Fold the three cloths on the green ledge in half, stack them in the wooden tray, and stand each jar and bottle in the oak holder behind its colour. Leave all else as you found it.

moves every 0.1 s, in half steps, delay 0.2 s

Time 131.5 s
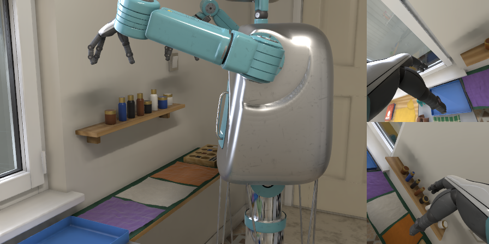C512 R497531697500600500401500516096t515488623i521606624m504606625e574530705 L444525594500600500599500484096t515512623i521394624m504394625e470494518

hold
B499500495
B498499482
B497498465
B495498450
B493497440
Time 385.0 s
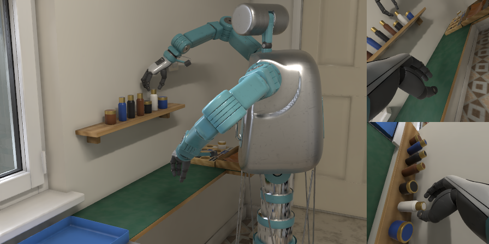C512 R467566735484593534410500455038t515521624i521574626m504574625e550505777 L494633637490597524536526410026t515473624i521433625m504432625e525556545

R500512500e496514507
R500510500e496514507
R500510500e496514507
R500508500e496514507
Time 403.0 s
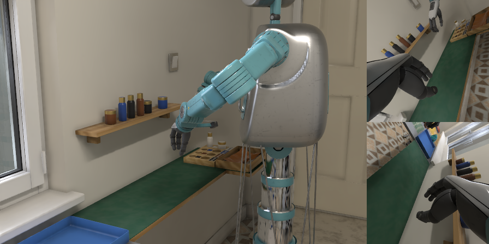C512 R504604736472593525434500425050t515514624i521579625m504579625e585554792 L494608637490597524536526410026t515473624i521433625m504432625e530536544

R485446504500506500500
R482440505500506500500
R482436507500508500500
R483434506500510500500
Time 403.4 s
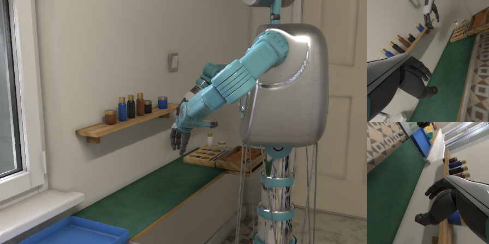C512 R501593737472593526431499427057t515511624i521582626m505582626e581551793 L494608637490597524536526410026t515473624i521433625m504432625e530536544

R480436506500508500500
R479438507500508500500
R472442512500506500500
R463446515500504500500
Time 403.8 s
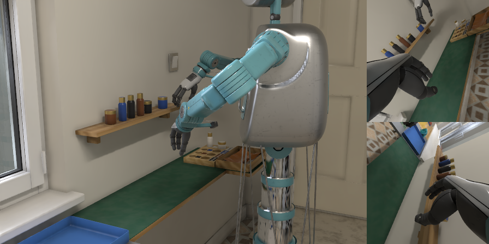C512 R497580738474593527427500432057t515511624i521582626m505583626e575547793 L494608637490597524536526410026t515473624i521433625m504432625e530536544

R455456520
R449470523
R449484526
R454496525
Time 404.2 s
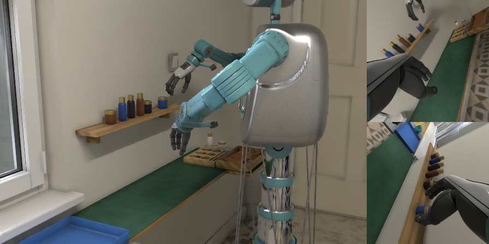C512 R489569742475593528425500434057t515511624i521582626m505583626e568545792 L494608637490597524536526410026t515473624i521433625m504432625e530536544

R464506520
R472512515
R479514510
R485512507
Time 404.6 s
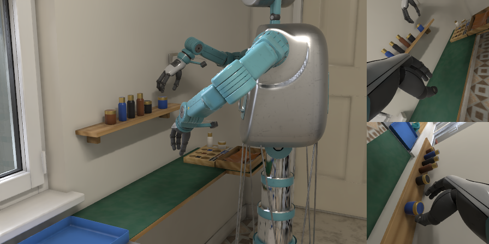C512 R480569747475593528425500434057t515511624i521582626m505583626e565545790 L494608637490597524536526410026t515473624i521433625m504432625e530536544

hold
R499502501
hold
hold
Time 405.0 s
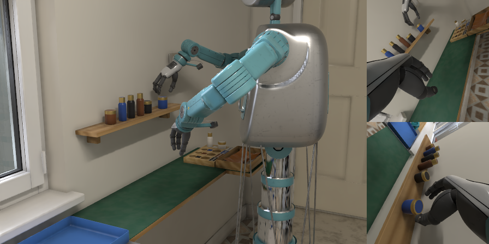C512 R478571748475593528425500434057t515511624i521582626m505583626e564546789 L494608637490597524536526410026t515473624i521433625m504432625e530536544

R500502500
R499504501
R499506501
R497510500
R497512500
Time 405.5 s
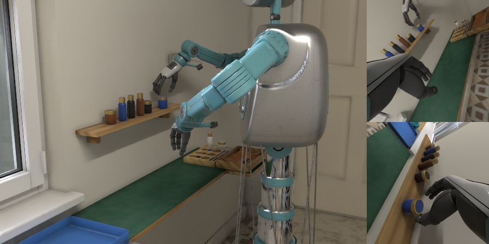C512 R477571748475593528425500434057t515511624i521582626m505583626e564546789 L494608637490597524536526410026t515473624i521433625m504432625e530536544

R496512501
R497510503
R499510501
R499512501
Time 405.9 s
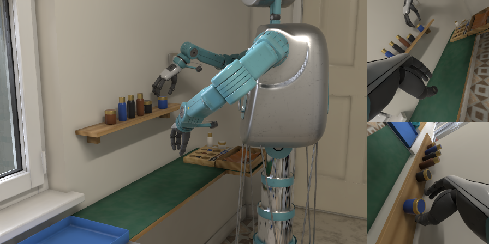C512 R477574748475593528425500434057t515511624i521582626m505583626e564547789 L494608637490597524536526410026t515473624i521433625m504432625e530536544

R499512501
R497512500
R499510499
R500510500
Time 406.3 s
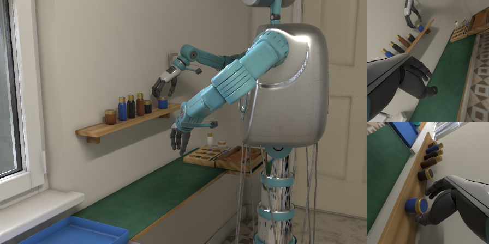C512 R476576749475593528425500434057t515511624i521582626m505583626e565548789 L494608637490597524536526410026t515473624i521433625m504432625e530536544

R500512500
R499512501
R499510501
R500506500
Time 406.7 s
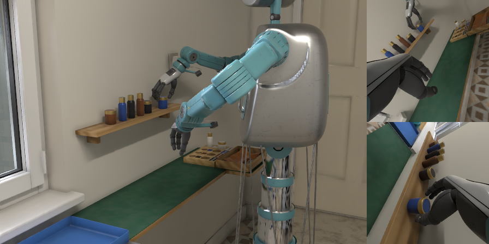C512 R476579749475593528425500434057t515511624i521582626m505583626e565549788 L494608637490597524536526410026t515473624i521433625m504432625e530536544

R500504500
hold
hold
Rt500503500i500499500m500498500
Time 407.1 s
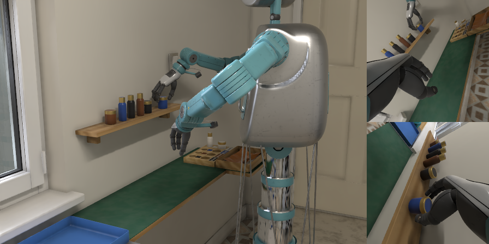C512 R476580749475593528425500434057t515511624i521582626m505583626e565549788 L494608637490597524536526410026t515473624i521433625m504432625e530536544

Rt500507500i500495500m500495500
Rm500495500
Rt500505500i500495500m500494500
Rt500504500i500494500m500494500
Rt500503500i500494500m500494500
Rt500503500i500494500m500494500
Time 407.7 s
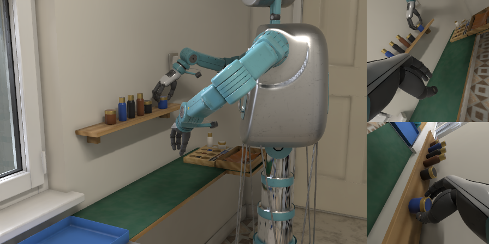C512 R476580749475593528425500434044t515517624i521577626m505576626e565549788 L494608637490597524536526410026t515473624i521433625m504432625e530536544

Rt500499500i500494500m500499500
Rt500501499i500498499m500499499
Rt500507499i500496499m500498499
Rt501514498i500494498m500496498
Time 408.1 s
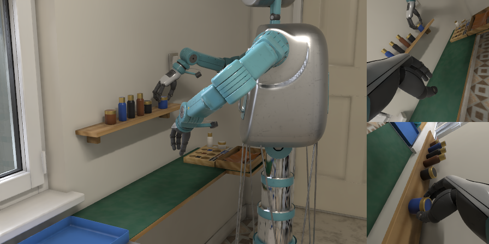C512 R476580749475593528425500434040t515517625i521571626m505573626e565549788 L494608637490597524536526410026t515473624i521433625m504432625e530536544

Rt501511499i500495499m500497499
Ri499494499m500496499
hold
hold
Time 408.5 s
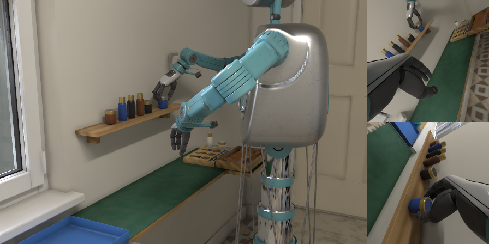C512 R476580749475593528425500434038t515519624i522571625m505572625e565549788 L494608637490597524536526410026t515473624i521433625m504432625e530536544

Ri500494499
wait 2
R501492499501500499500
R501484499
R506476494500500497500
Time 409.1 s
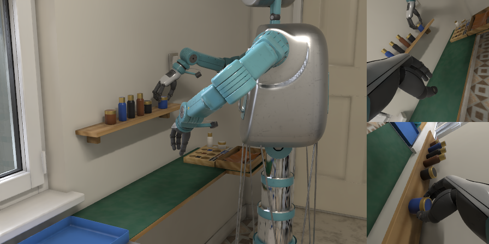C512 R476580749475593528425500434038t516519624i521571625m504572625e565549788 L494608637490597524536526410026t515473624i521433625m504432625e530536544

R514476491500502497500
R531480485
R545488482t500512498i499493499m500495499
R559498482t500513498e534490519
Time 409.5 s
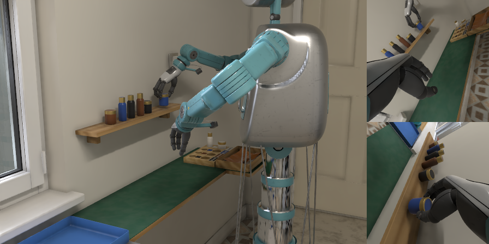C512 R478575747477593529425501434038t516519624i521571625m504572625e565547789 L494608637490597524536526410026t515473624i521433625m504432625e530536544

R566504486i500492499
R569514489i500492498
R568524493
R558538501
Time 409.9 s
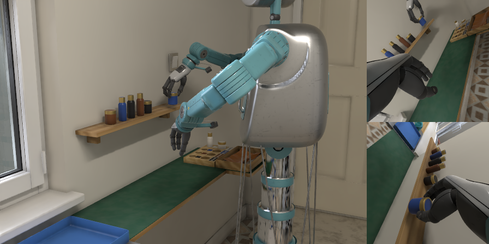C512 R491575744476593529424501434037t516519624i521571626m504572625e574545793 L494608637490597524536526410026t515473624i521433625m504432625e531536544

R545550508500504497500
R534560516500508497500
R529564522500510500500
R524564527500512500500
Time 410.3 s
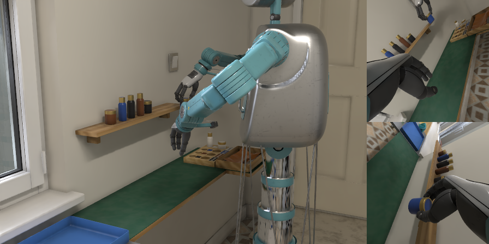C512 R503584745478593529423502436037t515519624i521571625m504572625e585545796 L494608637490597524535526410026t515473624i521433625m504432625e531536544

R524562529500514500500
R526558534500516500500
R529552539500518500500
R529546542500522500500
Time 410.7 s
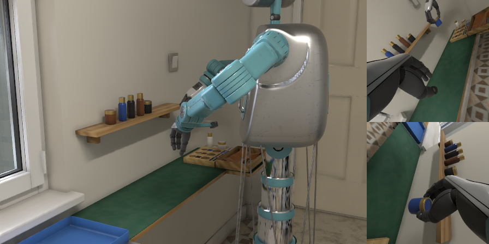C512 R508597751481593531418502444037t515519624i521571625m504572625e593545797 L494608637490597524536526410026t515473624i521433625m504432625e531536544

R527542543500524500500
R525534543501526499500
R523530542501526499500
R522528544501526501500
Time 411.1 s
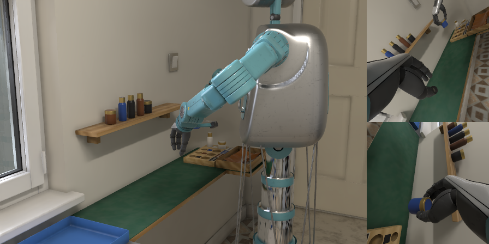C512 R514607760486593534409502458037t515519624i521571625m504572625e599544797 L494608637490597524536526410026t515473624i521433625m504432625e531536544

R520524542501526501500
R519522541500526500500
R518522542500526500500
R519522541500524500500
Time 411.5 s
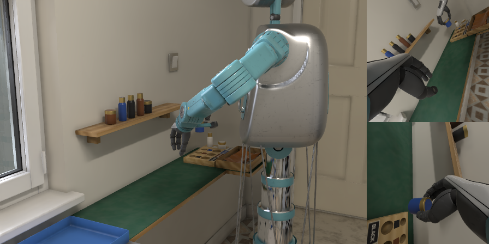C512 R519613769493593536403502476037t515519624i521571625m504572625e603542797 L494608637490597524536526410026t515473624i521433625m504432625e531536544

R520524542501524499500
R519524544501526499500
R519524544500526500500
R522526544501526501500
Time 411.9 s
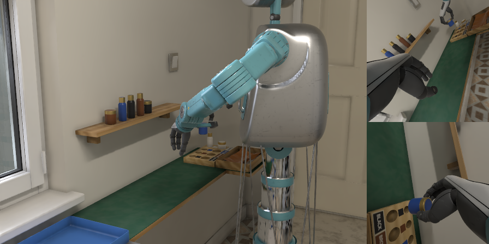C512 R524618778500593537400502494037t515519624i521571625m504572625e604542797 L494608637490597524536526410026t515473624i521433625m504432625e531536544

R522526546501526501500
R520526545500526500500
R522524546500526500500
R522524546500524500500
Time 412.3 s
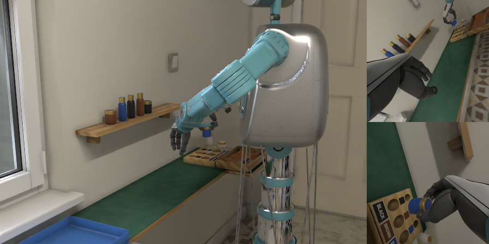C512 R528624788507593537401501514037t515519624i521571625m504572625e606542797 L494608637490597524536526410026t515473624i521433625m504432625e531536544

R520524548500524500500
R522524546501526499500
R522526546501526499500e496506499
R519528546500526500500
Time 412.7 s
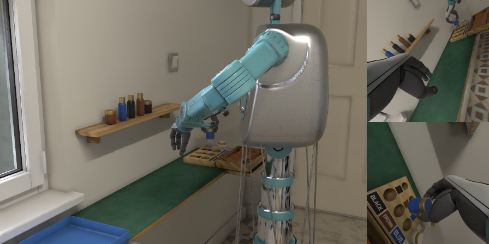C512 R533629798513593535405502532037t515519624i521571625m504572625e607543796 L494608637490597524536526410026t515473624i521433625m504432625e531536544

R520528548500526500500
R522530546500526500500
R520532545501524501500
R518534539501522501500
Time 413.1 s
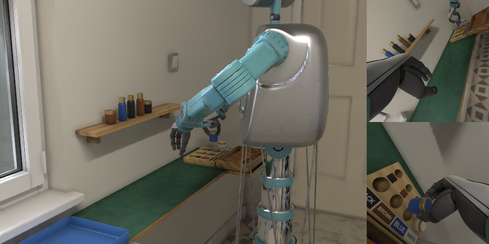C512 R538635808520593531413502550037t515519624i521571625m504572625e606546796 L494608637490597524536526410026t515473624i521433625m504432625e531536544

R516534532500518500500
R510534521500510500500
R506532511
R503526506
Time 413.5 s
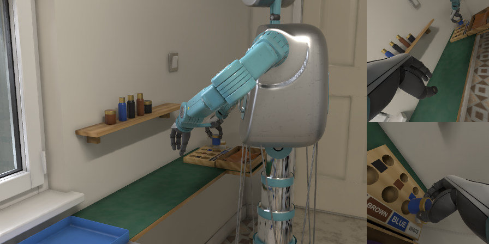C512 R542643816524593528422502562037t515519624i521571625m504572625e605551794 L494608637490597524536526410026t515473624i521433625m504432625e531536544

R501520501t499513497
R501510501
hold
hold
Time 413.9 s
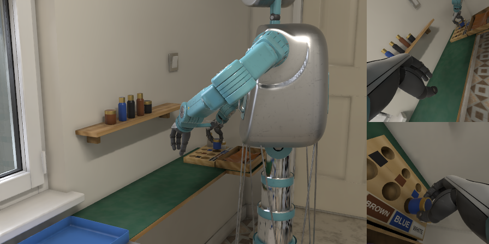C512 R542648817524593528422502563037t515519624i521570625m504572625e605554792 L494608637490597524536526410026t515473624i521433625m504432625e531536544

hold
R499500499
R497502497501500499500
R497502497503500500500t501513498
R497504497
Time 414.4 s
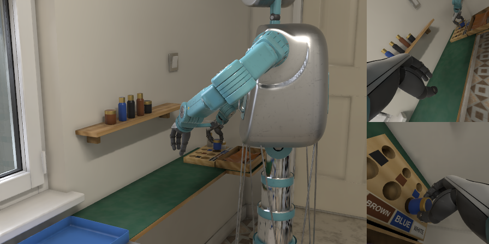C512 R542648817524593528422501562037t514519624i521570625m504572625e605555792 L494608637490597524536526410026t515473624i521433625m504432625e531536544

R499506499
R500508500
R500508500
R500508500
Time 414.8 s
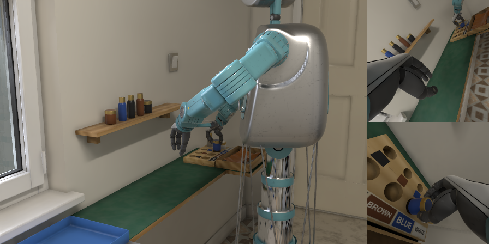C512 R542649817524592529422501562037t514519624i521570625m504572625e604556791 L494608637490597524536526410026t515473624i521433625m504432625e531536544

R500508500
R500508500t502514498m500494498
R500510500
R500510500
